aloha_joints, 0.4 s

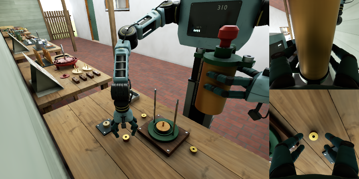R joints 70 23 -106 57 -94 60 -97, 545 -172 60, 0 0 -100, 72 -70 0, 55, tips 19 -36 131, 19 36 131, -19 36 131, -19 -36 131. L joints 53 63 -68 95 -14 70 -11, 434 125 383, -17 -99 0, 99 -17 0, 76, tips 19 46 131, 19 -46 131, -19 -46 131, -19 46 131. Torso joints 842. Base. Camera 871 176 566, -66 -56 -51, -63 78 -4
[0.919, 1.097, -1.186, 1.656, -0.241, 1.217, -0.197, 0.68, 0.019, 0.046, 0.131, 0.019, -0.046, 0.131, -0.019, -0.046, 0.131, -0.019, 0.046, 0.131, 1.228, 0.393, -1.851, 1.003, -1.635, 1.050, -1.698, 0.50, 0.019, -0.036, 0.131, 0.019, 0.036, 0.131, -0.019, 0.036, 0.131, -0.019, -0.036, 0.131, 0.842, 0.000, 0.000, 0.000]

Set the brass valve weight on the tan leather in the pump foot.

[0.922, 1.104, -1.183, 1.669, -0.237, 1.212, -0.190, 0.55, 0.019, 0.008, 0.123, 0.019, 0.010, 0.112, -0.019, 0.011, 0.112, -0.019, -0.011, 0.112, 1.142, 0.302, -1.845, 0.823, -1.622, 0.998, -1.768, 0.31, 0.019, -0.025, 0.131, 0.019, 0.025, 0.131, -0.019, 0.025, 0.131, -0.019, -0.025, 0.131, 0.843, 0.000, 0.000, 0.000]
